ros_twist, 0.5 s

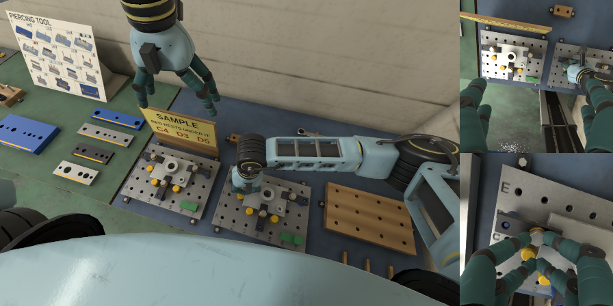R 321 -7 76, -1 0 -100, 16 -99 0, 10, tips 18 -12 131, 19 14 131, -19 5 130, -19 -5 130. L 363 144 396, 0 0 -100, 0 -100 0, 112, tips 19 66 131, 19 -66 131, -19 -66 131, -19 66 131. Base. Camera 119 12 653, 48 7 -87, 15 -99 0

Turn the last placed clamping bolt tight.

right_twist: {linear: {x: 0.017, y: 0.031, z: -0.001}, angular: {x: -0.01, y: -0.01, z: -2.08}}
right_gripper: {position: 0.000}
right_thumb: {thumb_x: 0.000, thumb_y: 0.000, thumb_z: 0.000}
right_index: {index_x: 0.000, index_y: 0.000, index_z: 0.000}
right_middle: {middle_x: 0.000, middle_y: 0.000, middle_z: 0.000}
right_ring: {ring_x: 0.000, ring_y: 0.000, ring_z: 0.000}
left_twist: {linear: {x: 0.000, y: 0.001, z: 0.000}, angular: {x: 0.00, y: 0.00, z: 0.00}}
left_gripper: {position: 0.112}
left_thumb: {thumb_x: 0.000, thumb_y: 0.000, thumb_z: 0.000}
left_index: {index_x: 0.000, index_y: 0.000, index_z: 0.000}
left_middle: {middle_x: 0.000, middle_y: 0.000, middle_z: 0.000}
left_ring: {ring_x: 0.000, ring_y: 0.000, ring_z: 0.000}
cmd_vel: {linear: {x: 0.000, y: 0.000}, angular: {z: 0.000}}
